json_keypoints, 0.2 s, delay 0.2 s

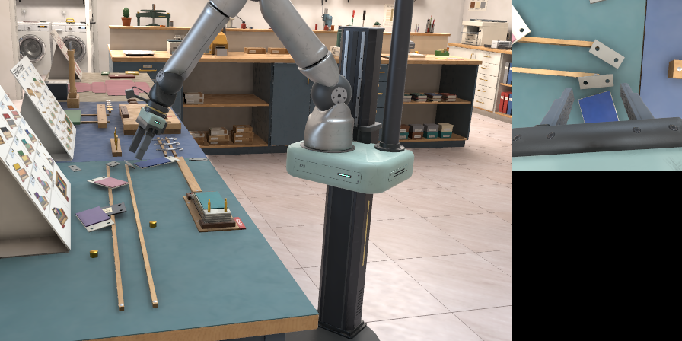R 438 -397 45, 37 -23 -90, -48 -88 3, 65. Camera 1545 837 471, -78 -57 -28, -60 80 4
{"arm": {"points": [393.4, -369.5, 152.4, 458.4, -360.0, 43.4, 417.3, -434.4, 45.6]}}

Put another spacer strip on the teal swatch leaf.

{"arm": {"points": [390.3, -369.8, 140.4, 461.2, -361.1, 35.0, 420.3, -435.6, 35.7]}}
